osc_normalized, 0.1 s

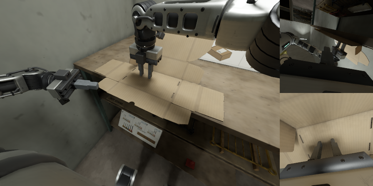R 480 131 20, 10 -2 -99, -18 -98 0, 30. L 322 271 41, 27 -96 -7, 96 27 2, 0. Base. Head 20 45. Camera 117 28 278, 67 24 -70, 34 -94 0

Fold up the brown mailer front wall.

[-0.001, -0.001, -0.017, 0.000, 0.000, 0.000, 0.45, -0.018, -0.032, -0.096, -0.148, -0.038, 0.038, 1.00, 0.000, 0.000, 0.000, 0.000, 0.000]
